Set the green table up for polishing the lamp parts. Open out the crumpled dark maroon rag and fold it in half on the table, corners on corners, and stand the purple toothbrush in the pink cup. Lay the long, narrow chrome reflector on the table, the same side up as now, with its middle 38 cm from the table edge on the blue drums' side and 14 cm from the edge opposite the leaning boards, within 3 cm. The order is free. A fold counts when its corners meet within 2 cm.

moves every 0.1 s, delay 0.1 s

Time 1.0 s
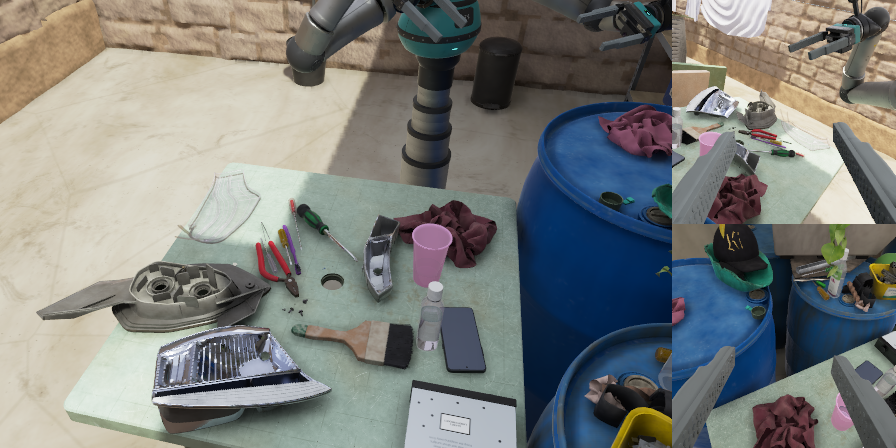C540 R559603523566550443432506427080e483629562 L640612547406508467466465588080e681629629

hold
R500503500 L500503500
R500510500e500510500 L500509500e500509500
R500516500e499516499 L500516500e500517500
R500517500e499517499 L500518500e500519499
R500512500e500512499 L500512500e500513500
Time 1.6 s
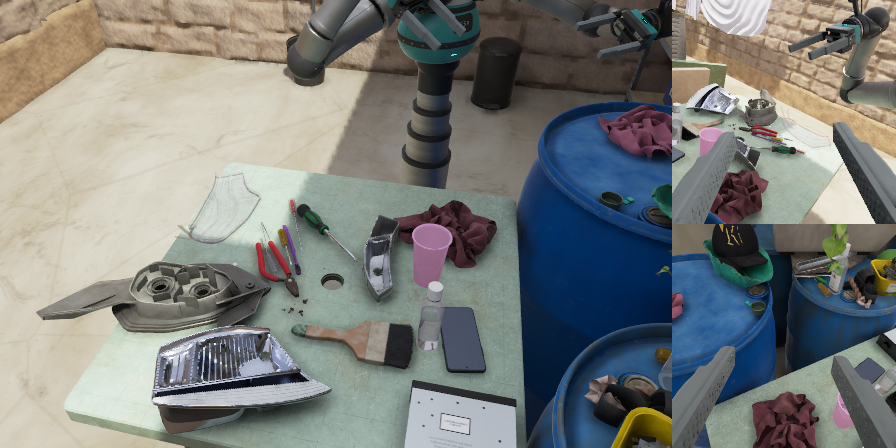C540 R559607523566550443432506427080e483633563 L640617547406508467466465588080e681633629

L500505500
hold
hold
R500501500 L500501500
hold
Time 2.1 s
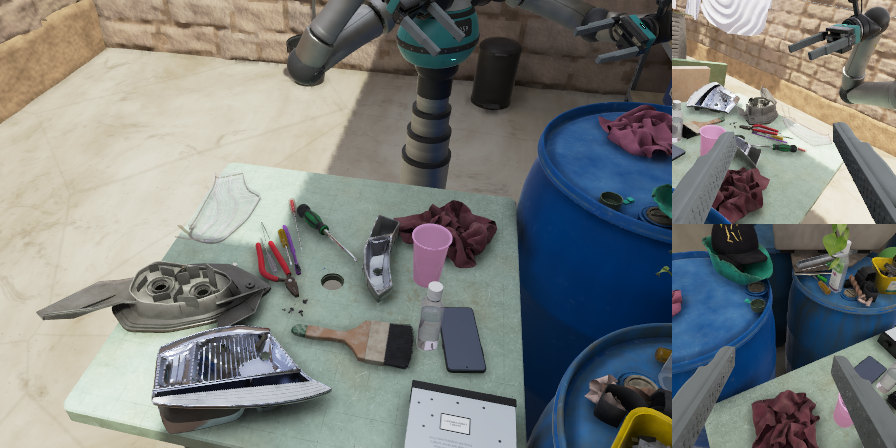C540 R559610523566550443432506427080e483636562 L640619547406508467466465588080e681637629

R500502499
R498505496501502500500
R495510491501504501500
R492519483502508501500
R488527475504512502500
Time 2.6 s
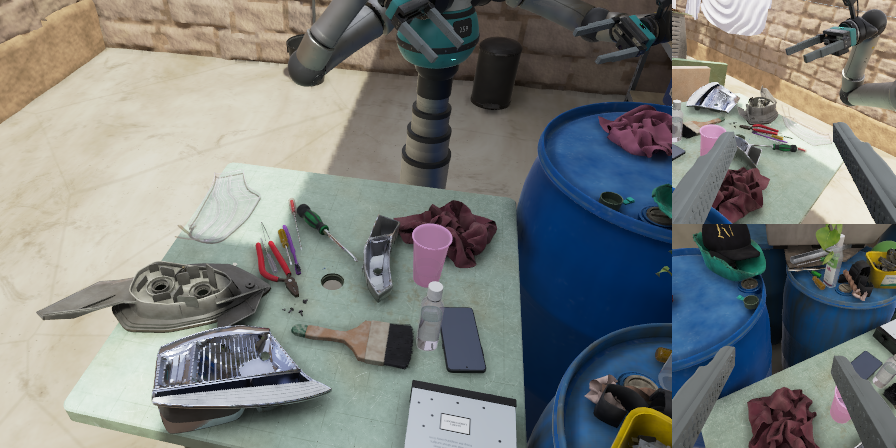C540 R558613520563551441429506430080e483638563 L640620547406508467466465588080e681637629

R485534469505514502500
R483537466505516502500
R482539466505517503500
R482539467505517503500
R482539469505516503500
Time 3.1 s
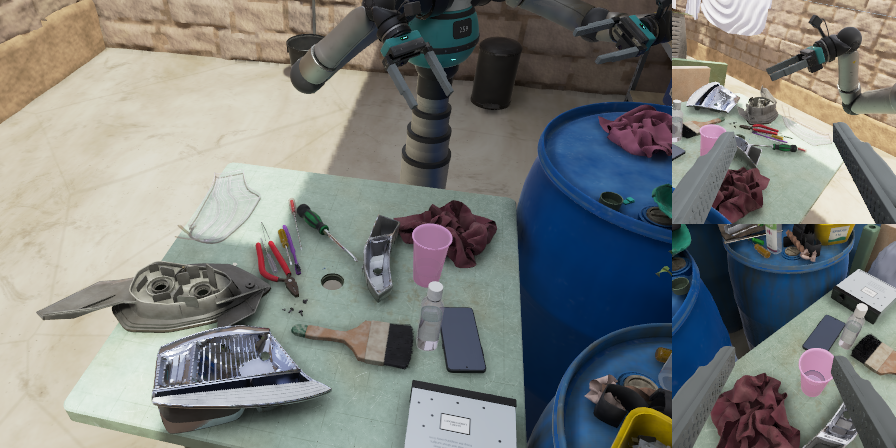C540 R549633503542560432412508454080e484646568 L640620547406508467466465588080e681637629

R482539473505516503500e498501504
R481540480505517503500e498502505
R481540488505518503500e499506506
R481540495505517502500e502508507
R480541499505517502500
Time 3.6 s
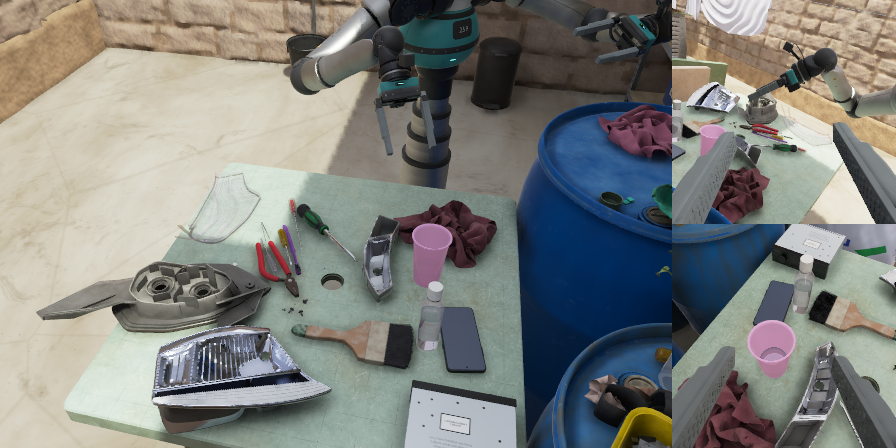C540 R538656492516568429401506484080e484648571 L640620547406508467466465588080e681637629

R480541500505517503500
R481540501506517503500
R483535501505516502500
R486530501504513502500
R490521500503508502500
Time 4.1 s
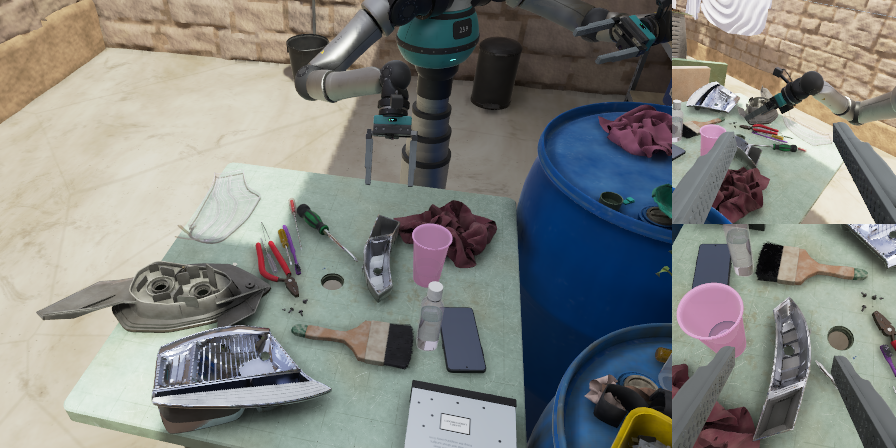C540 R528677492491575435401502516080e486653574 L640620547406508467466465588080e681637629

R494512500502505501500
hold
hold
R500501500
R499505499502500500500
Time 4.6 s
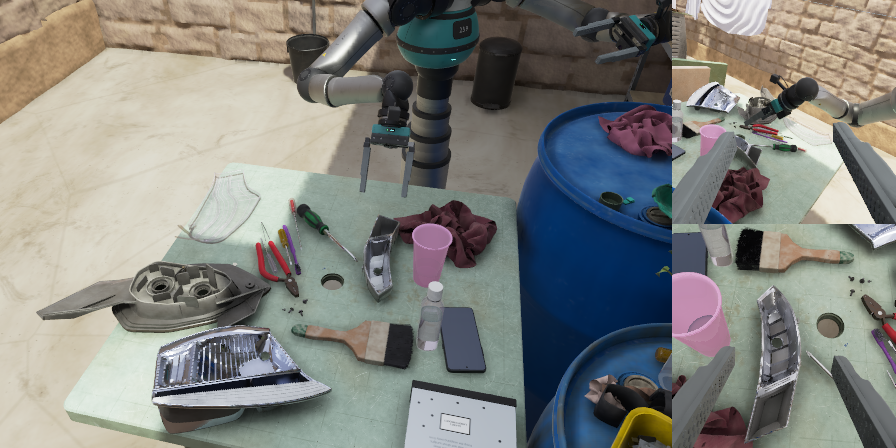C540 R526681492486577437403500522080e487655574 L640620547406508467466465588080e681637629

R498511498504501499500
R498521495507501498500
R497531493510500498500
R495537491512501497500
R495539491512501497500
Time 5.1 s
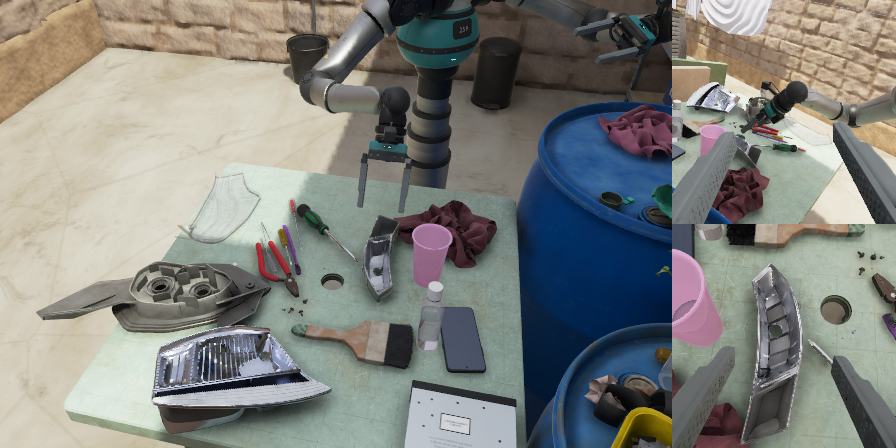C540 R525693490487584448403500523080e489656572 L640620547406508467466465588080e681637629

R496537491510501497500
R496533491507501498500
R497529491504500499500
R498525492
R498521493
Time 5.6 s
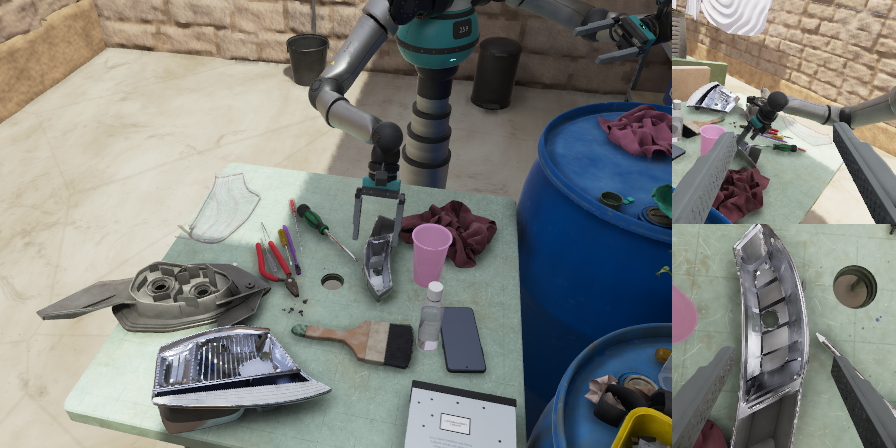C540 R523711485490592461403500524080e495658567 L640620547406508467466465588080e681637629

R498517494
R499512495
R499507497
hold
hold
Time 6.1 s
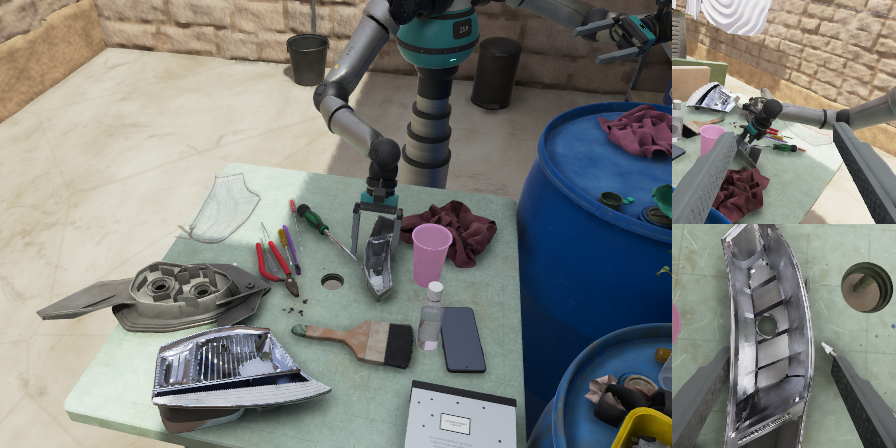C540 R522719482490591461403500524080e498660567 L640620547406508467466465588080e681637629

R500500500500500500496
hold
R500499500
R500499500500500500496
hold
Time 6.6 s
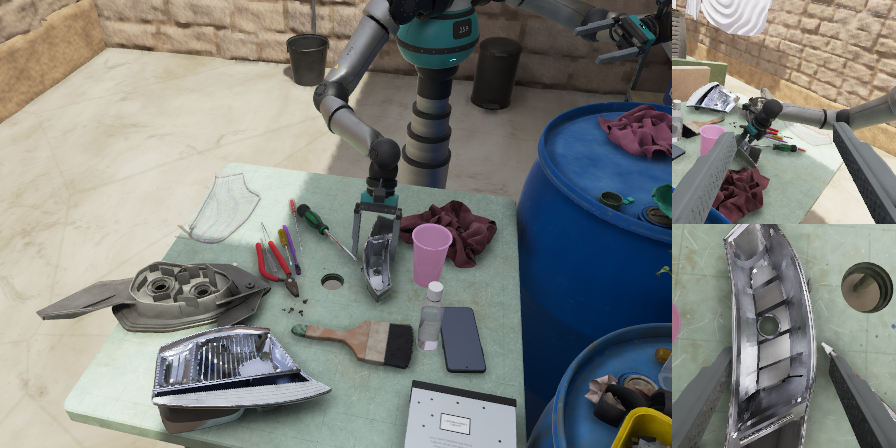C540 R522718482490591461403500524076e498660567 L640620547406508467466465588080e681637629

R500500500500500500496
hold
R500500500500500500496
hold
R500500500500500500496
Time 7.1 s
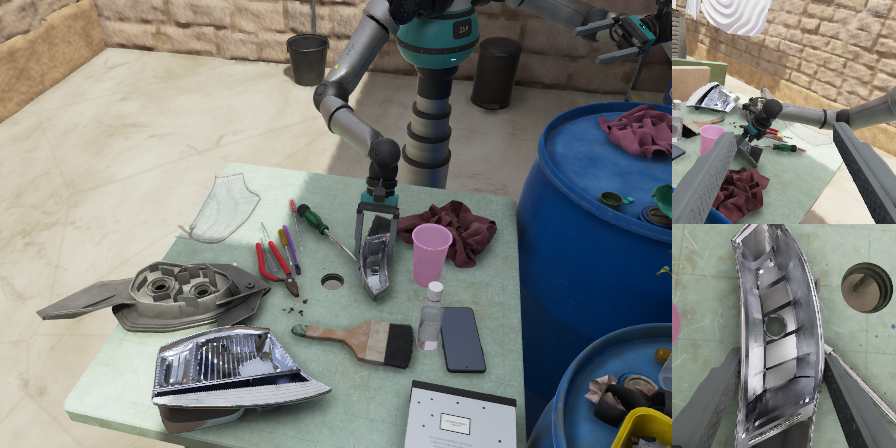C540 R522718482490591461403500524064e498660567 L640620547406508467466465588080e681637629

hold
R500500500500500500496
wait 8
R500499500
R500494500
R500488500
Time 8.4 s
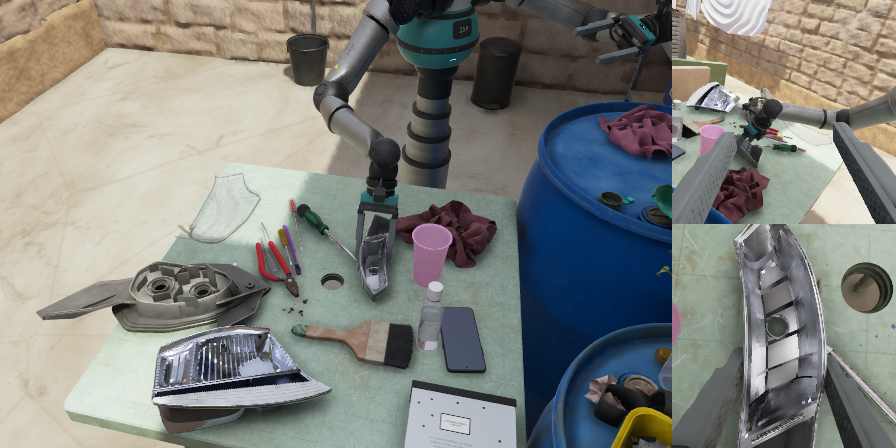C540 R522718482490591461403500524059e498660567 L640620547406508467466465588080e681637629

R500481500
R500478500
R500480500
R500485500
R500492500
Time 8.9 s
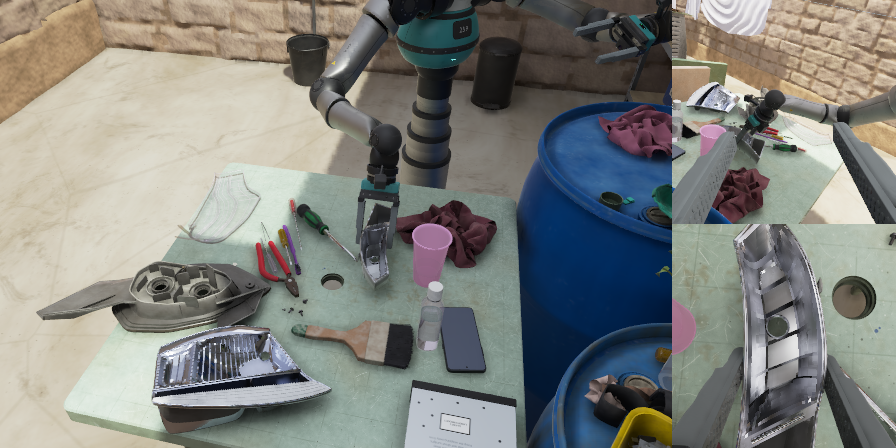C540 R522709482490591461403500524059e495657565 L640620547406508467466465588080e681637629

hold
hold
R500500505
R499500511
R498500521500501500500
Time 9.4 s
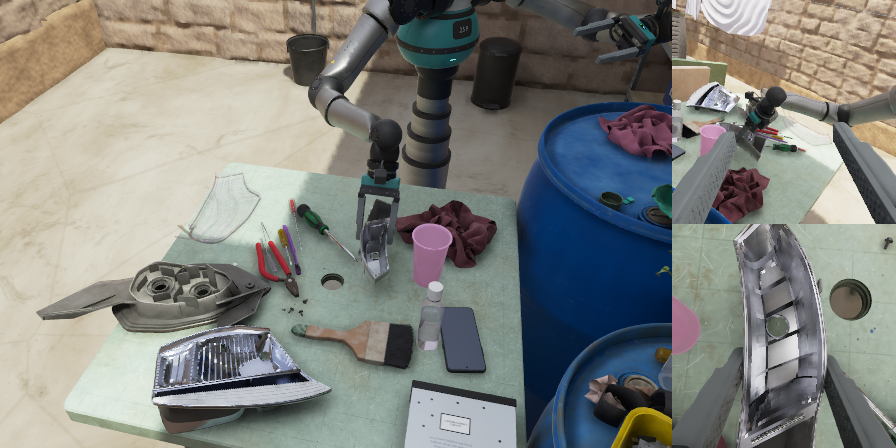C540 R522707483490591461403500524059e495657566 L640620547406508467466465588080e681637629

R497500531
R497501539
R496501543e485503533
R496500545501501500500
R496500546
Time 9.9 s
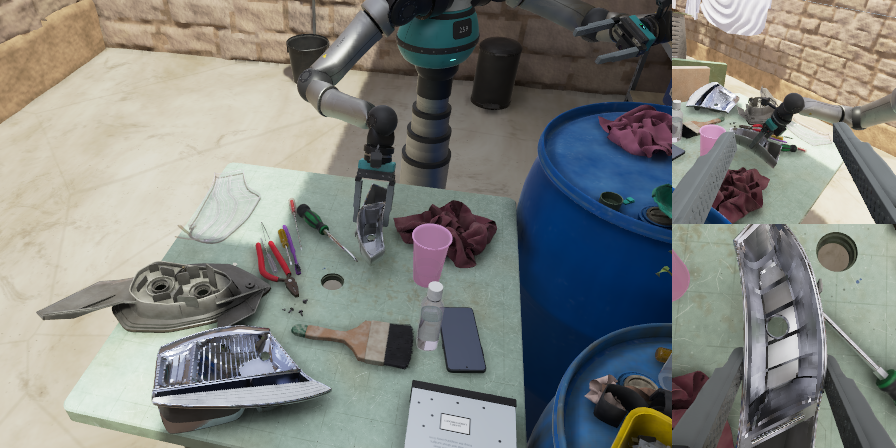C540 R520707501490591460403500525059e487657579 L640620547406508467466465588080e681637629

R496501545500501501500
R496501545500501500500
R496501543501501500500
R496503539501501500500
R497509530500501500500
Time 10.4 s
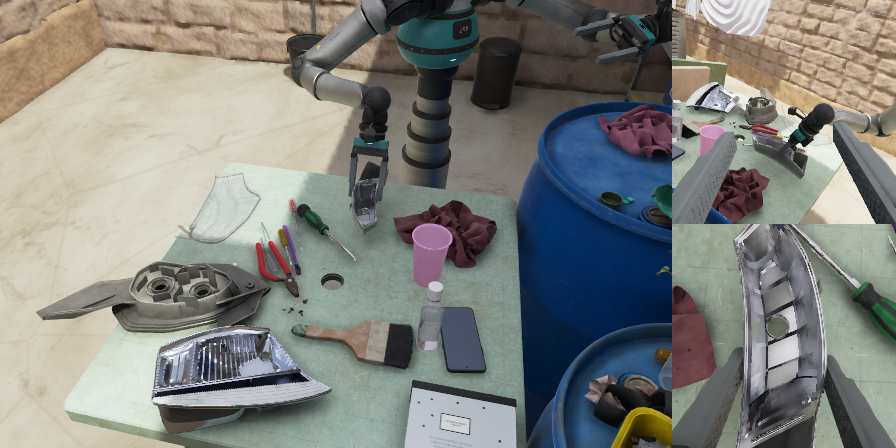C540 R518707526489591461404500527059e482657601 L640620547406508467466465588080e681637628

R498514522
R499518512
R500518504
R500515501
R500511500
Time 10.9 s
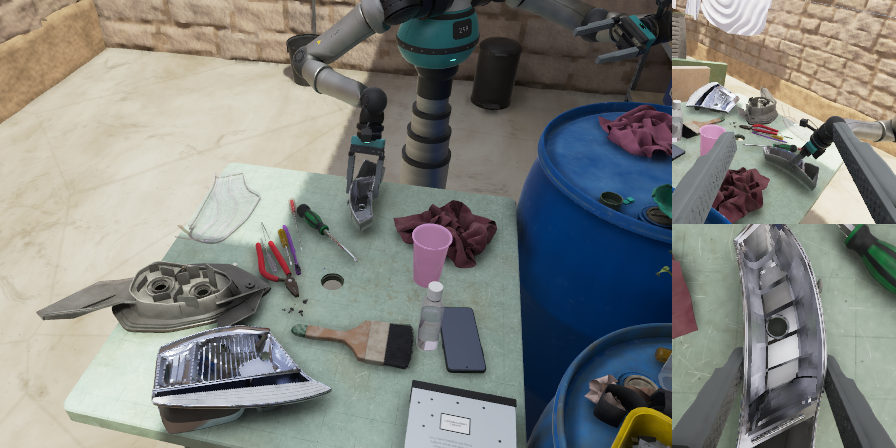C540 R517715536489591461404500528059e483657613 L640620547406508467466465588080e681637629

R500507500
R500504500500500500521
hold
hold
R500499500
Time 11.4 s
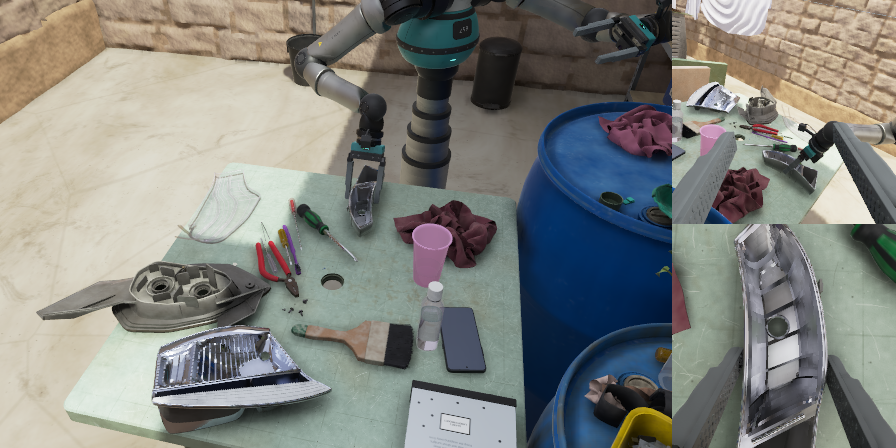C540 R517718536489591461404500528071e484658613 L640620547406508467466465588080e681637629

hold
hold
hold
hold
R500495499 L495503498500499499495
R500488498500500500496 L489506496501498498490
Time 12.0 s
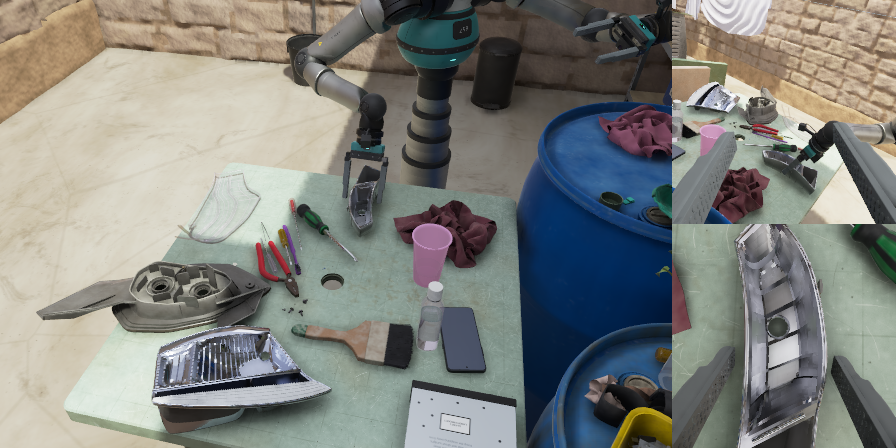C540 R517718536489591461404500528080e484658613 L639620547406508467466466588079e681637629

R500478497e493493492 L479512493502496496500
R500471495500499500488 L470518489502494493495
R504472494500495500500 L462523486502493492500
R508478493500491500487 L457525484502492491495
R513488492499487500500 L456526484503491490500
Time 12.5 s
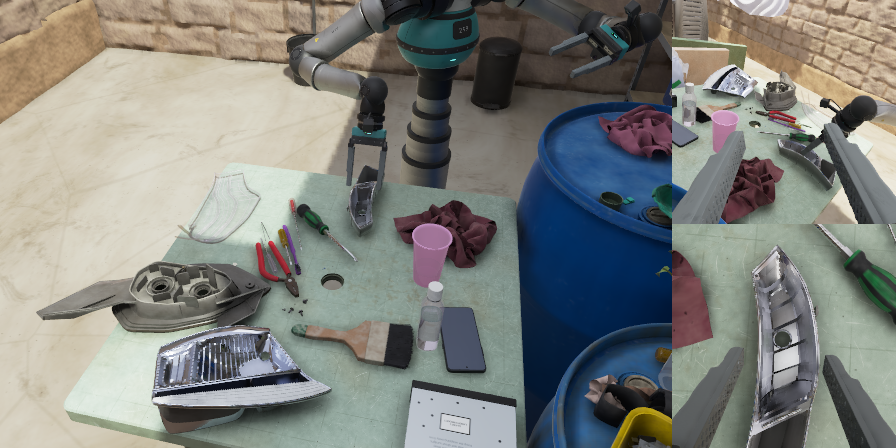C540 R518705533491591460403500523061e480654609 L624629541411520458454467582061e680639630

R517496492499484500488 L456525484503491490495
R519500493499482500500 L456525484503491491500
R520501493499481500488 L456526484503491491495
R520502493499481500500 L457526484503491490500
R519501493499482500496 L457525484503491490495
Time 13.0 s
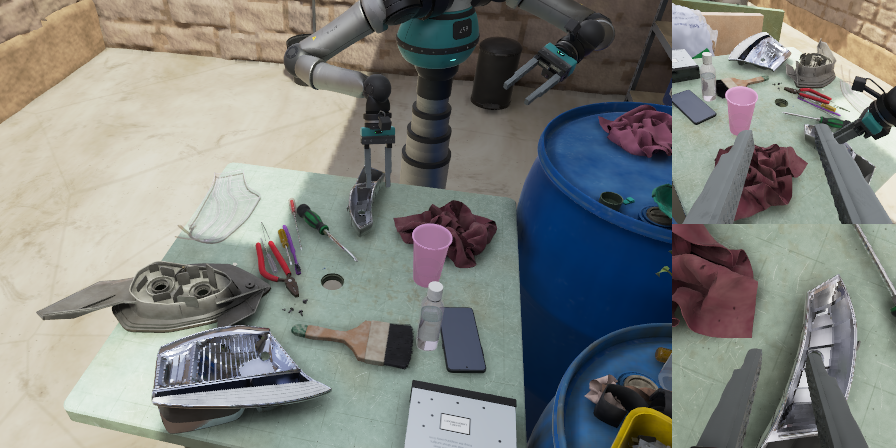C540 R528703529504591458400500491033e477651602 L599643533425538446436473572050e678638623

R518501494499483500500e495490485 L457525484503491490500
R516501495499485499500 L457526485503490490500e470511463
R511501497500489499500 L460526484502490491500e464517465
R507501498500493500500 L464527484502491491495
L471531484502491491500
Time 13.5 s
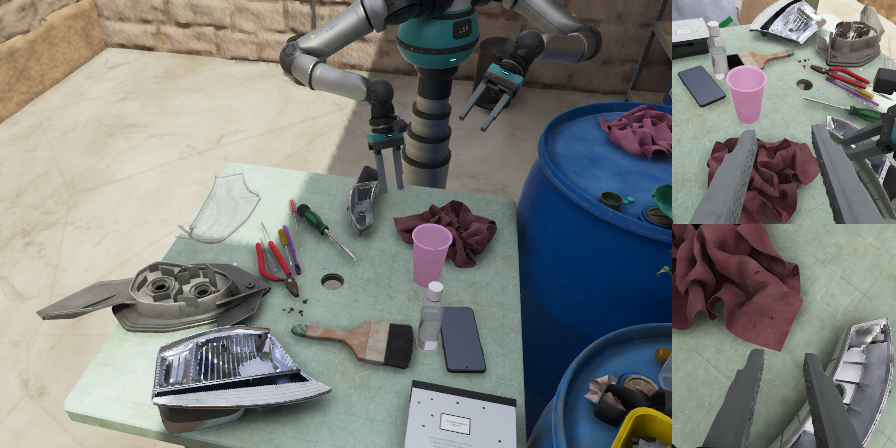C540 R536704526515590459406500466032e475646595 L577656525440551438422482560045e665640604

L479535484502492492500
L488538485502493493500
L494541485502494494496
L496543485502494494500
L496542486502494494500
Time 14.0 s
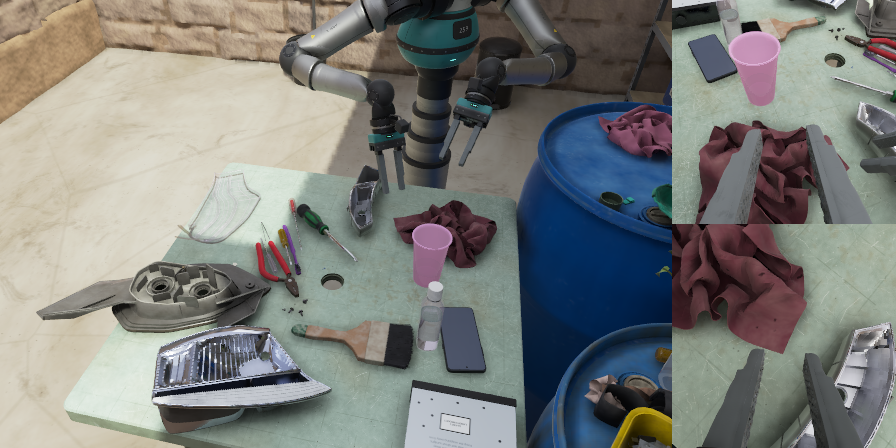C540 R537704526516590459407500463032e475646594 L567678516459562433412493547036e647649595

L497537487501495494500e479509496
L498532489501496495500e482506496
L498523492501497497500
L499514496501498498500
hold
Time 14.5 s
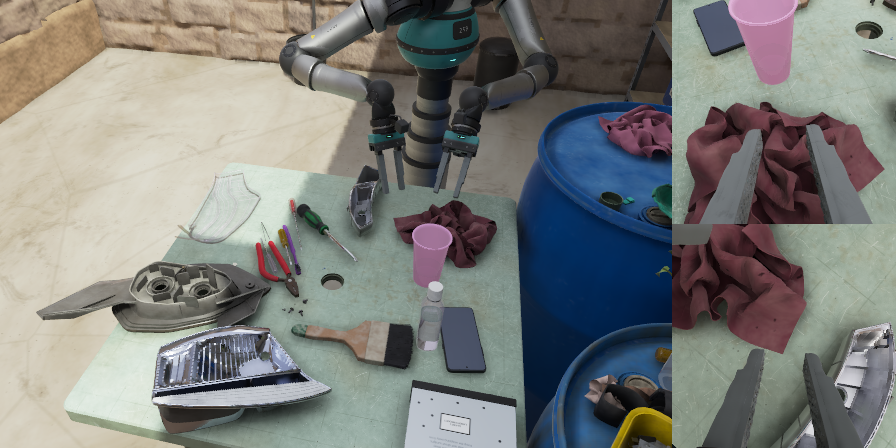C540 R537704526516590459407500463032e475646594 L565695510470567432408499540036e636654593

L500501500
hold
hold
R501504499499500499500 L499502498499500500496
R502508497499500499497 L498505495499500500492
R503515494498500499500 L495510491498500501500
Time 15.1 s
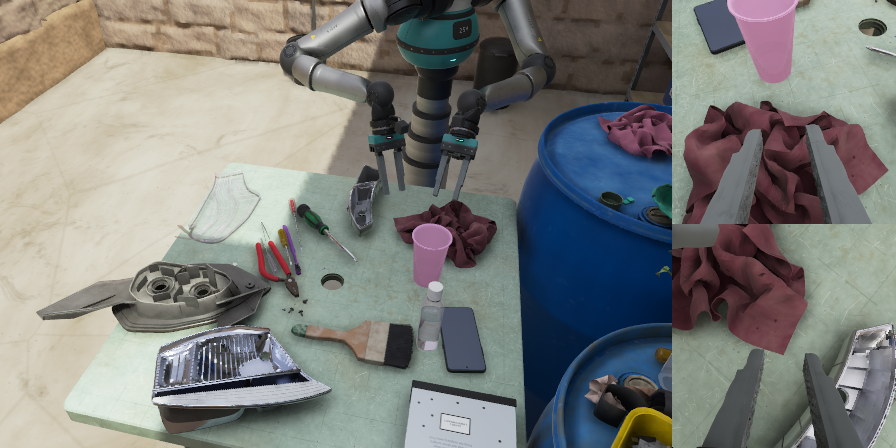C540 R537705526517590459407500463032e476647594 L565697509471567431408500540031e635654593

R504520492497500499500 L494512488498500501500
R503514495 L496508493498500501500e494497496
Le502490493
R500502500 L501501499e503488492
R501511497499500499500 L497507493499500500500e495495495
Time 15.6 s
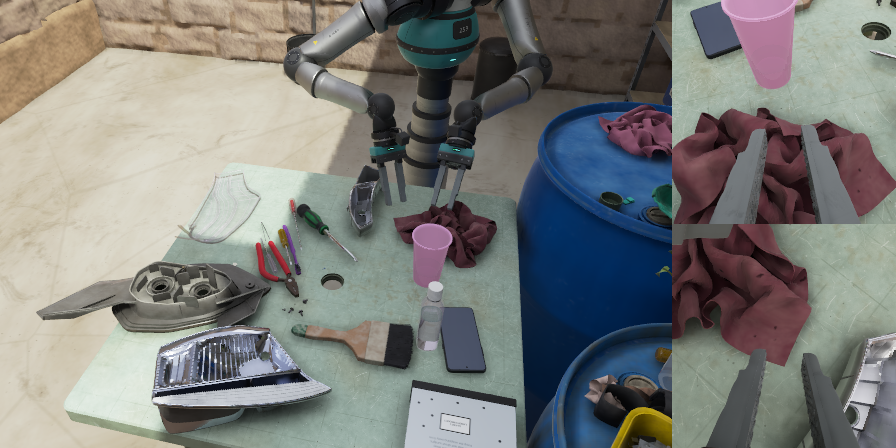C540 R538711523517588456407500463029e478650594 L563700506470564429408500540028e632653592

R503520493498500499500 L494514488498500501500e485502497
R503522493498500499500 L493516488498500501500
R502519496498500499500 L495513490
R501515499 L496511493
R501511500 L498510495
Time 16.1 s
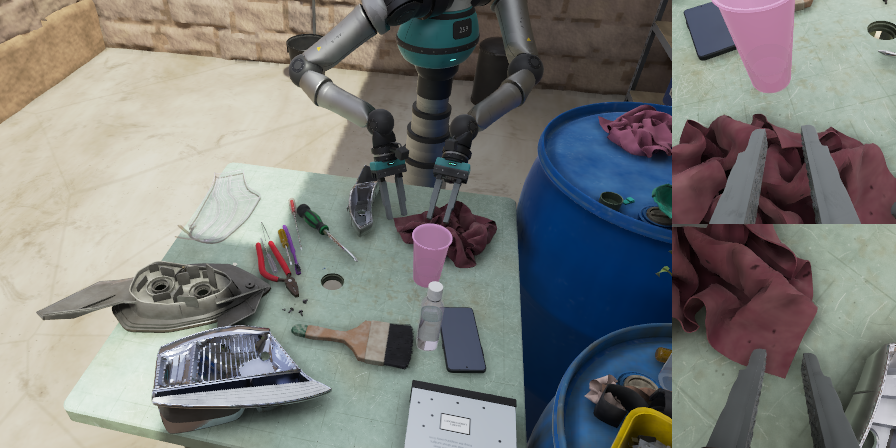C540 R539721521519587454407500463029e481655595 L560707500469562428408500540028e625653590

R500508500 L499509497
R499506501 L498507497
L499506497
R499506501501500501471 L500504498500500501472
Le501498498
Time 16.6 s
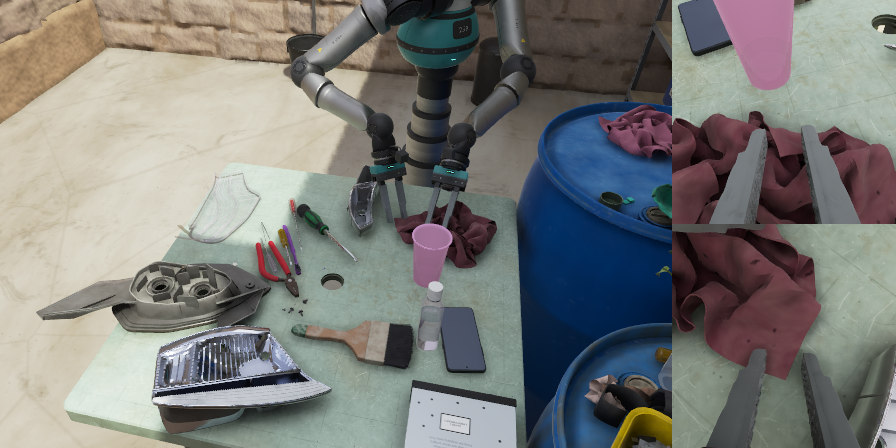C540 R540723521520586453407501463029e482656596 L559711499469562428408500540028e621654590

hold
R497505501 L499499499
hold
hold
L500500500
